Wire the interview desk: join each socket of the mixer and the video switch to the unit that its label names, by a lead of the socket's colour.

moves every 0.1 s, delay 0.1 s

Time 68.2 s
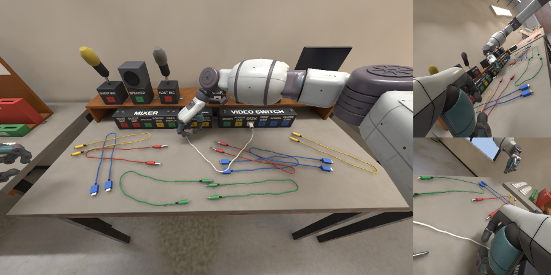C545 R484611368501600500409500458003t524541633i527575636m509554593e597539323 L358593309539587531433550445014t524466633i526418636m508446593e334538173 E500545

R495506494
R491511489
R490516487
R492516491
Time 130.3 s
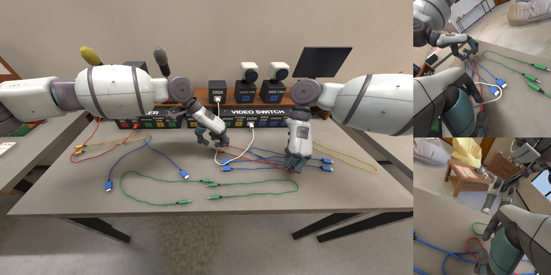C545 R580610326500600500471500404009t524537633i526580636m509554593e656534274 L506608345500600500402500519010t524463633i526420635m509446593e380538308 E500545

hold
R501505492 L507506496
R502510484 L514511493
R503515480 L517516491e510503507
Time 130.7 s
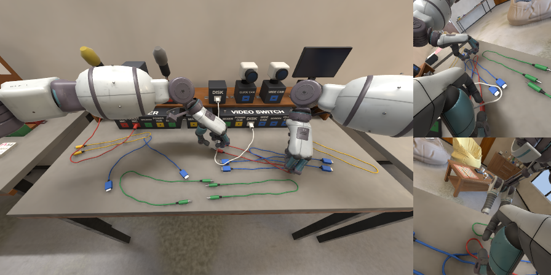C545 R580611324501600500471500404009t524537633i526580636m509554593e656534274 L507609345500600500402500519010t524463633i526420635m509446593e380539309 E500545

R502516484 L514515493
R501517491 L507516496
R500515497 L502515499
R500509500 L499510500
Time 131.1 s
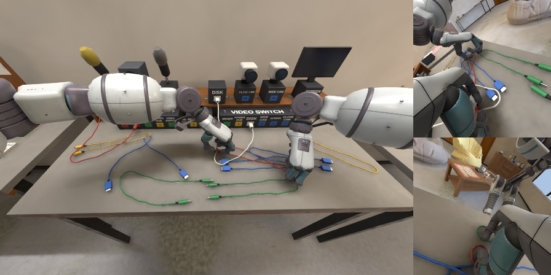C545 R581617319500600500471501404009t524537633i526580636m509554593e658537270 L512615342500600500402500519010t524463633i526420635m509446593e384540311 E500545

hold
hold
R500501500t500503500i500498500 L500500500t500498500i500502500
Rt500507500i500495500 Lt500495500i500505500
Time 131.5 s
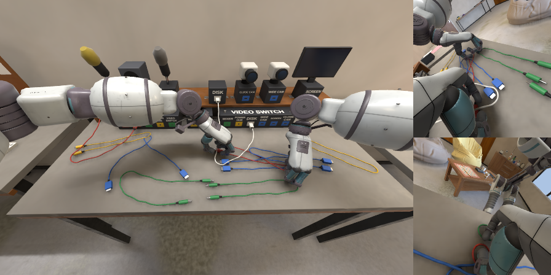C545 R581619319500600500471500404009t524537633i526580635m509554593e658538270 L512617342500600500402500519010t524463633i526420635m509446593e384542311 E500545

Rt500506500
Ri500495500 Li501505500
Ri500495500 Lt500498500i501505500
Rt500501500i501495500 Lt500498500i501505500
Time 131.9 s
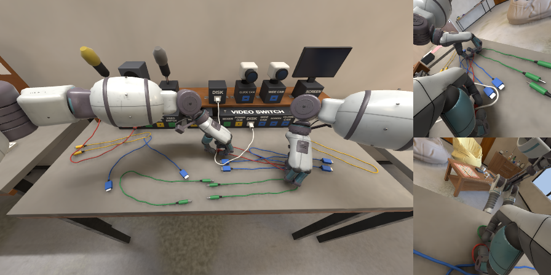C545 R581619318500600500471500404001t524543633i527575635m509554593e658538270 L512617342500600500402500519002t524459633i527425635m509446593e384542311 E500545

Rt500502500i501495500 Lt500498500i500505500
Rt500503500i501495500 Lt500497500i500505500
Rt500504500i500495500 Lt500496500i500505500
Rt500504500i500495500 Lt500496500i501504500
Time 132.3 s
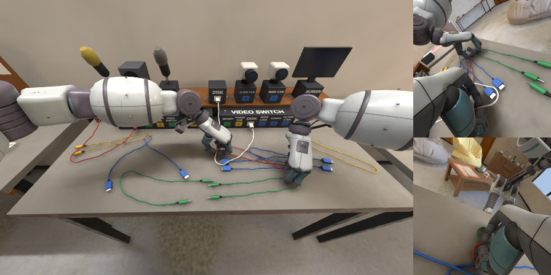C545 R581619318500600500471500404000t524546633i528569635m509554593e658538270 L512617342500600500402500519000t524456633i527432636m509446593e384542311 E500545

Rt500504500i500495500 Lt500496500i501505499
Rt500505500i500500499 Lt500495500i501505499
Rt500502499i500500499 Lt500500499i500501499
Rt501508495i502492495m500500498 Lt501492496i502508495m500500498
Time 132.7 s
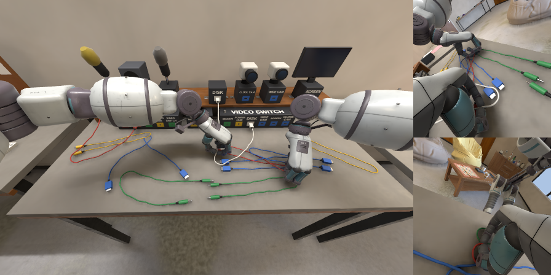C545 R581618319500600500471500404000t524548634i527568636m509554593e658538270 L512617342500600500402500519000t524454634i528434637m509446593e384542311 E500545

Rt502514491i503484491m500499496 Lt502484491i503516490m500501496
Rt503520488i504479488 Lt503479488i504520486
Rm500500496 Li503519487m500500496
Rm500500496 L500496500m500500496
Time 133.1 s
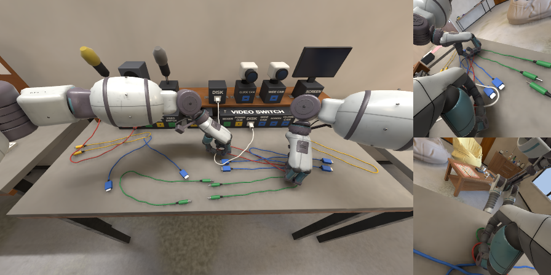C545 R581619319500600500471500404000t525549633i529566635m509553589e658538270 L512617342500600500402500519000t526451632i528436635m509447589e384542311 E500545

Rm500500496 L500488500m500500496
Rm500500496 L500477502m500500496
Rm500500496 L499468505m500500496e500484500
R500496500m500500496 L499463507m500500496e500481500
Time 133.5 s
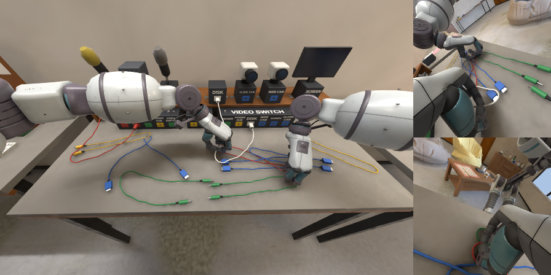C545 R581619318500600500471500404000t525549633i528566635m509554584e658538270 L512611343500600500402500519000t526451632i528436634m509446584e383540311 E500545

R500487500500501500500m500500496 L498462508m500500496e500481500
R499475500500504500500m500501497e503490495 L498461509m500499497e500484500
R497463501500508500500e503486493 L498460510e500483500
R496456501500512500500m500502499e505485490 L498460509m500498499e502481500
